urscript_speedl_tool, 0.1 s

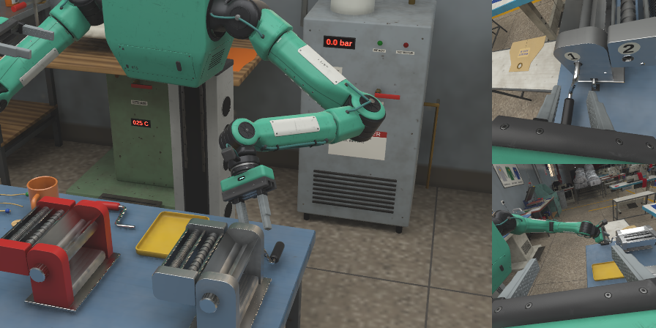R -475 463 1538, 97 17 -17, -18 6 -98, 110. L 20 777 1256, 18 67 -72, -84 49 24, 40. Camera 872, 0 45 89, 100 0 0

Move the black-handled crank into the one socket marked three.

speedl(in_tool([0.000, 0.000, 0.000, 0.00, 0.00, 0.00]), a=5) # right
rq_move(0) # right
speedl(in_tool([0.000, -0.003, 0.088, 0.03, 0.01, 0.03]), a=5) # left
rq_move(175) # left
